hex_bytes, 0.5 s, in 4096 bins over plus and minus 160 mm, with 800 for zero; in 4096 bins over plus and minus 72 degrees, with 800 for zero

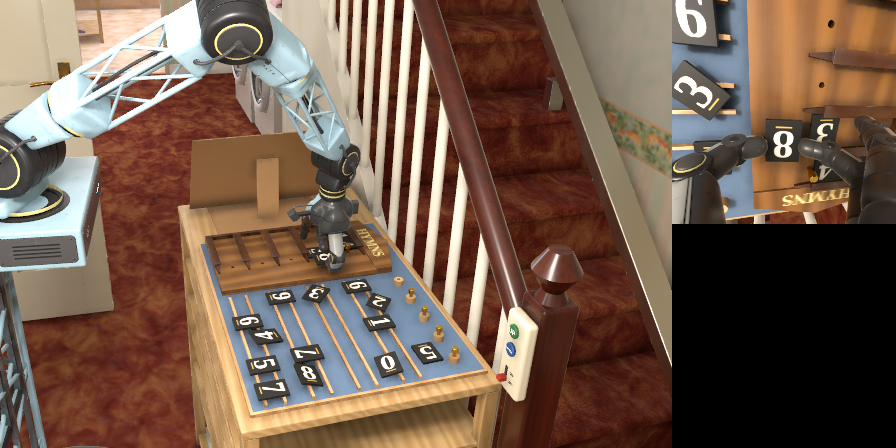R 5 884 1533, -5 99 15, -30 -16 94, 36, tips 0 -32 158, 30 99 174, 0 27 161, -30 99 174. Camera 936, 1 46 89, 100 -3 0

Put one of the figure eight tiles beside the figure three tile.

7FF80F8B87FD7FE80ADBF800800800800800800800800800800800800
